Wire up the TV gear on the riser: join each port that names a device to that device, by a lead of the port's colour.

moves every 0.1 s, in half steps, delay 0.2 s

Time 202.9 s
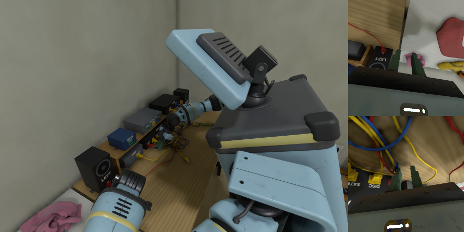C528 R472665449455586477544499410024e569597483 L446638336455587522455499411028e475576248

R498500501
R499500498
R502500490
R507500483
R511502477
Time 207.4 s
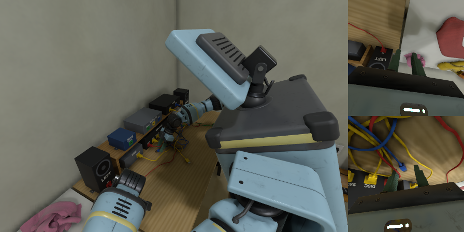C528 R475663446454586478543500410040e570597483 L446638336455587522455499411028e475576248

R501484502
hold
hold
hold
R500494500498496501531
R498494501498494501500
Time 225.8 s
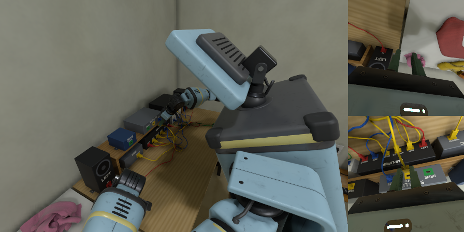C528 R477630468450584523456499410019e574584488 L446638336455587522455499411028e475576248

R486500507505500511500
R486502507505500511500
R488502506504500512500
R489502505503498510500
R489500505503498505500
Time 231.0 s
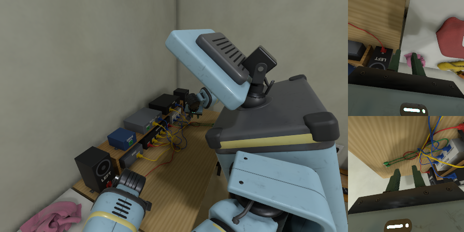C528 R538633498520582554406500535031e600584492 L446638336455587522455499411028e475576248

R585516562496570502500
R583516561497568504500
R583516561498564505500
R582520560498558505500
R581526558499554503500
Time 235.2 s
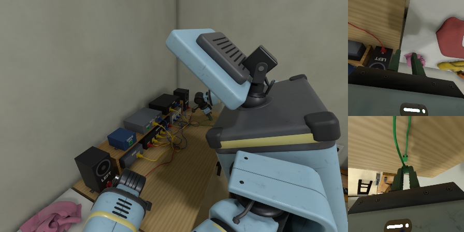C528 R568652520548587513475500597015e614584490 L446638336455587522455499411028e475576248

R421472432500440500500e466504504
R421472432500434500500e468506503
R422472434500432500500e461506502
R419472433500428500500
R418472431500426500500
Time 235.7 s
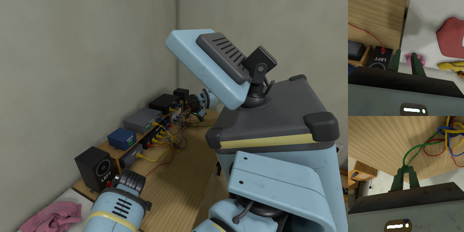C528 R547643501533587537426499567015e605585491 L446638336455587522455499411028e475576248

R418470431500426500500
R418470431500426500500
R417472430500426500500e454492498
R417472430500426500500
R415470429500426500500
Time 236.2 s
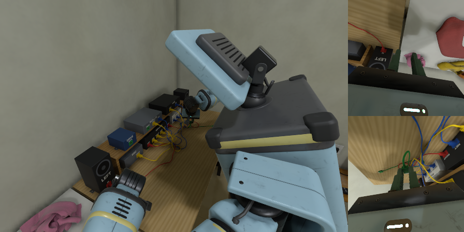C528 R525635482501586551400499503015e594587491 L446638336455587522455499411028e475576248

R417470428500428500500
R414470427500432500500
R412476428500434500500e447490489
R411484431498440501500e445492485
R409496436498446501500e444498481
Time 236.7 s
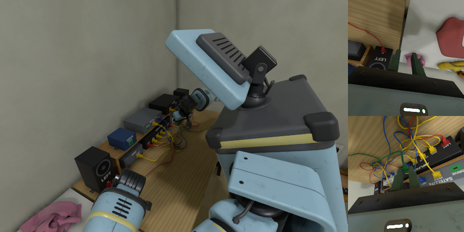C528 R502627462469586541420500440015e580585489 L446638336455587522455499411028e475576248

R407512453500452500500
R410524474500462500500
R426526495498476501500
R443522511498488501500
R463516516
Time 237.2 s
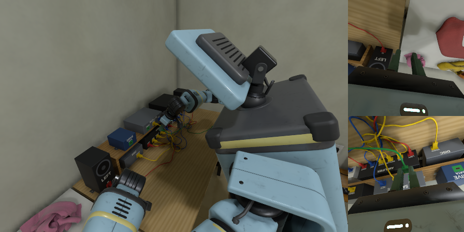C528 R477629449454586523454499411015e565585484 L446638336455587522455499411028e475576248

R479510511
hold
hold
hold
R494500505
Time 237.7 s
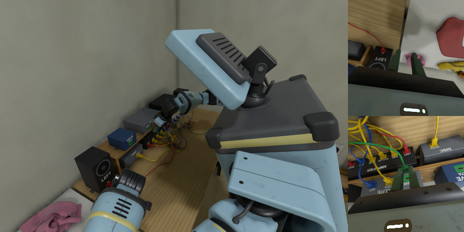C528 R470632452453586521457499410015e561587482 L446638336455587522455499411028e475576248

R488500511
R486498512
R485498510501498502500
R487500509
R489500510e495492498
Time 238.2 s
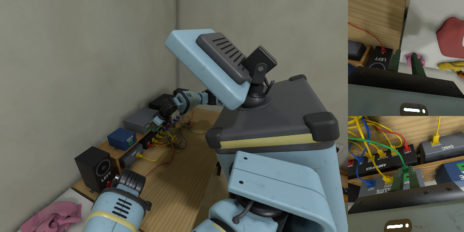C528 R467632454453586521457499410015e560587481 L446638336455587522455499411028e475576248

R490500507
R490498507
R490502507
R489500505
R491500505
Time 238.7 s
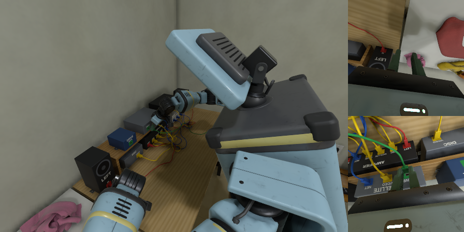C528 R464632456452585521457499410015e559586481 L446638336455587522455499411028e475576248

R491500505
R490500503
R488500504
R489498505
R488498506
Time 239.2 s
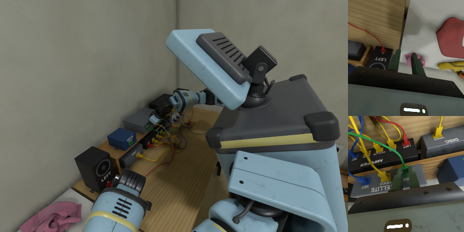C528 R462632457453586521457499410015e557586480 L446638336455587522455499411028e475576248

R484498508
R483498511
R479498513
R478498514
R479498513
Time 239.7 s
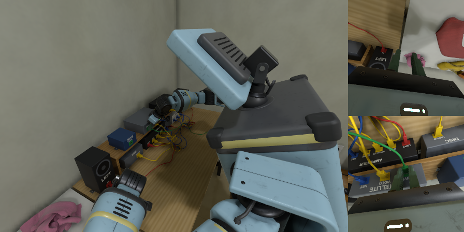C528 R461632458454587520457499410015e556586479 L447638336455587522455499411028e475576248

hold
hold
hold
hold
hold
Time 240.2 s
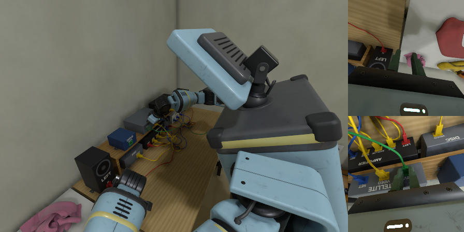C528 R460632458454587520457499410015e555586479 L447638335455587522455499411028e475576248

hold
R488498508
R494498505
R499498503
R502498499
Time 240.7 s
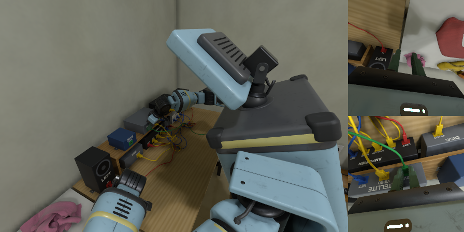C528 R460632458454586521457499410015e555586479 L447638336455587522455499411028e475576248

R504498498
hold
hold
R502498499
hold
hold
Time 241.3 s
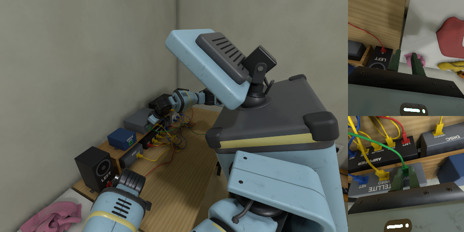C528 R460632458452585521457499410015e556587479 L446638336455587522455499411028e475576248

hold
R500500500
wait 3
R500500500500500500516
hold
hold
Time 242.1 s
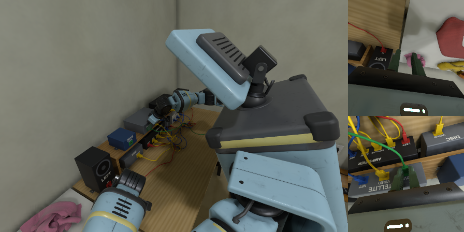C528 R460632458452585521457499410015e556587479 L446638336455587522455499411028e475576248

hold
R504498498
R512490494
R528478488500502500500
R549468477500504500500
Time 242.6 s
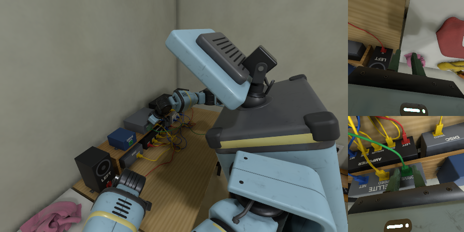C528 R461632458452585521457499410031e556587479 L446638336455587522455499411028e475576248

R570466469500508500500
R588480469500518500500e535490520
R599494479500526500500
R604506506499532498500
R605512534499536498500
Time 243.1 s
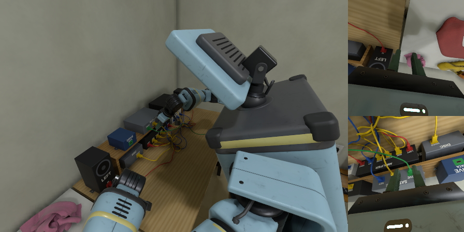C528 R478625451454585526449498414031e563584483 L446638336455587522455499411028e475576248

R601518554499540498500
R598518560499544498500e573496519
R595518564499546498500
R595516564499548498500
R595518564499550498500
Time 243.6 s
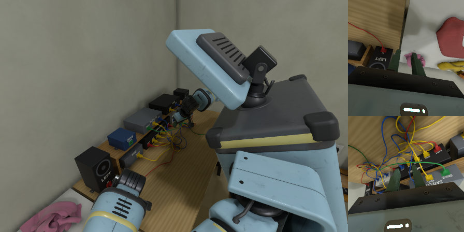C528 R505628462467586540421498438031e581585489 L446638336455587522455499411028e475576248

R595516564500552500500
R595516564499552498500
R595516564499552498500
R595516564500552500500
R595516564500550500500
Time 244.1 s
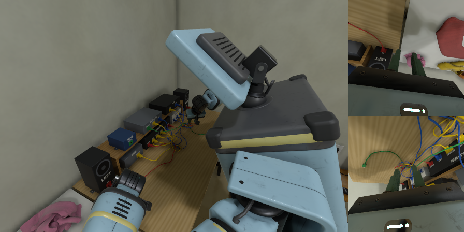C528 R531633480490587549402499482031e602584492 L446638336455587522455499411028e475576248

R594516562499548498500
R591516561499548498500
R591516561500546500500
R591518561500544500500
R591522560500540500500
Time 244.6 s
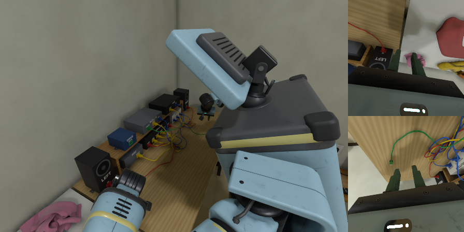C528 R557638498513587548404499528031e622578489 L446638336455587522455499411028e475576248

R584532556500536500500
R571550547500530500500
R555564537500526500500
R531566522500520500500
R512558510500512500500
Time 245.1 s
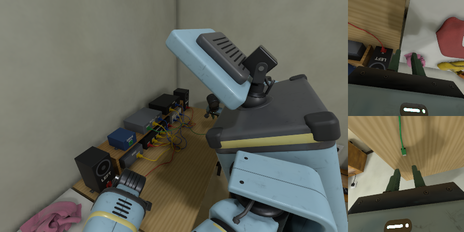C528 R579648512529587540419499559031e635571485 L446638336455587522455499411028e475576248

R501542502500506500500
R500526500
hold
R500502500
hold
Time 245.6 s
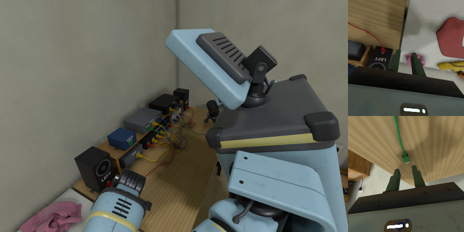C528 R582660515532587537425500566031e632575486 L446638336455587522455499411028e475576248

hold
R498510501500498500500
R497520504500496500500
R498528505500494500500
R497530504498494501500
R496526502
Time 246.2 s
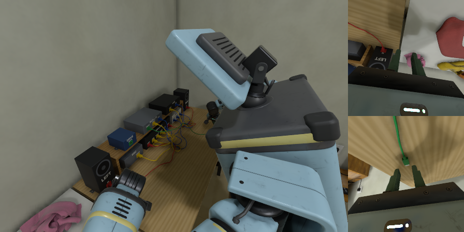C528 R581662515531587538424499565031e631576486 L446638336455587522455499411028e475576248

R499520503
R500514500
hold
R500502500
R500500500500500500469
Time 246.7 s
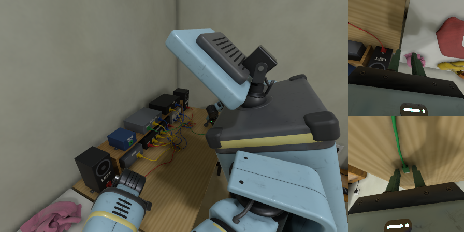C528 R581668516530587538422500563031e629578487 L446638336455587522455499411028e475576248

R500500500
hold
hold
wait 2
R500486500
R496470497
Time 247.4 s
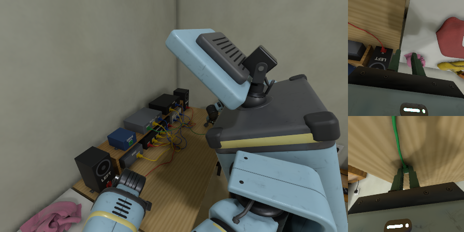C528 R581668516530587538422500563015e629578487 L446638336455587522455499411028e475576248

R483448484500494500500
R468434467502488499500
R446440451502482499500
R430456437499478498500
R423470431499474498500
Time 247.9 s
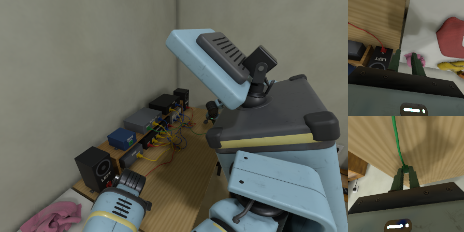C528 R577658512528587540419499559015e631575486 L446638336455587522455499411028e475576248

R419474429500470500500
R419476429500468500500
R421478428500468500500e432528512
R418478427500464500500e427528510
R418476427500462500500
